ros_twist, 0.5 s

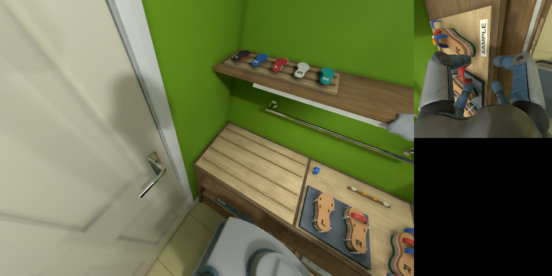R 269 -389 811, 69 -1 -73, -51 71 -49, 71, tips 0 -46 158, 43 0 157, 0 43 157, -46 0 158. Base. Camera 4 206 1496, 53 35 -77, 55 -83 0

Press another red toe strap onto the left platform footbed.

twist: {linear: {x: 0.002, y: 0.002, z: -0.077}, angular: {x: 0.01, y: -0.08, z: 0.00}}
gripper: {position: 0.059}
thumb: {thumb_x: 0.000, thumb_y: 0.008, thumb_z: -0.002}
index: {index_x: -0.010, index_y: 0.000, index_z: -0.002}
middle: {middle_x: 0.000, middle_y: -0.012, middle_z: -0.002}
ring: {ring_x: 0.012, ring_y: 0.000, ring_z: -0.003}
cmd_vel: {linear: {x: 0.000, y: 0.000}, angular: {z: 0.000}}
